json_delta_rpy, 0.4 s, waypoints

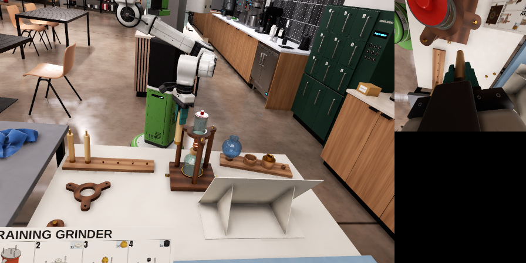R 551 403 344, 0 0 -100, 61 80 0, 25. Base. Camera 1464 766 818, -85 -26 -47, -37 92 15

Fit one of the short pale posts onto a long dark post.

{"arm": {"position": {"x": -28.3, "y": 51.0, "z": 60.0}, "rotation": {"roll": -0.1, "pitch": 0.0, "yaw": 23.9}, "grip": 0.00}}
